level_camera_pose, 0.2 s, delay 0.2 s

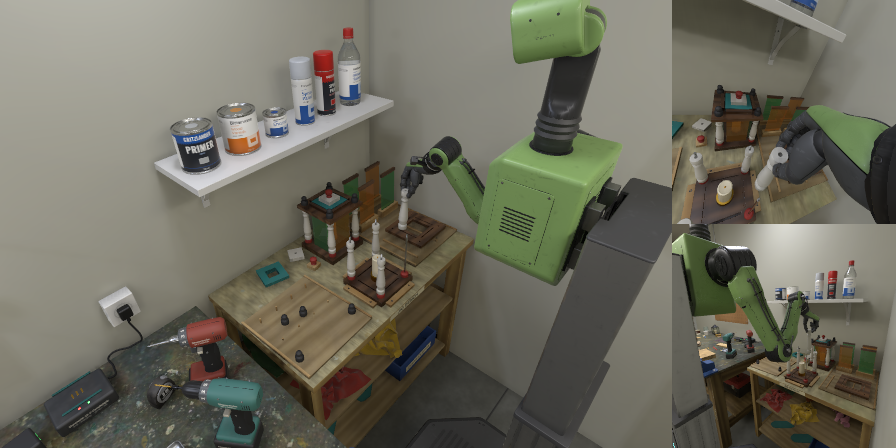R 194 694 1128, -25 97 0, -17 -4 99, 17, tips 15 30 124, 24 64 126, 6 60 125, -10 38 59. Base. Camera 1067, -3 58 81, 100 5 0
R548674532475597500483496599017t500500500i500500500m500500500r500500500 B500500500

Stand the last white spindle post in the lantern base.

R551674527478597497482499598002t501514496i499492497m500495498r500499500
